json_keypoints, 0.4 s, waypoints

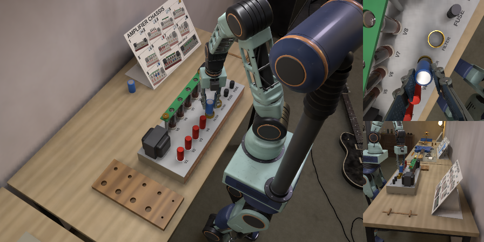R 309 -137 966, 1 1 -100, -79 -62 -1, 34. Base. Camera -76 718 2040, 32 -52 -79, -85 -52 0
{"arm": {"points": [308.8, -138.9, 1086.3, 330.5, -120.9, 966.6, 288.4, -153.9, 966.0]}, "base": [0.0, 0.0, 0.000]}

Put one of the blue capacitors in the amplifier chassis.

{"arm": {"points": [306.4, -143.3, 1071.0, 325.1, -127.8, 951.2, 289.1, -156.0, 950.7]}, "base": [0.0, -0.1, 0.000]}
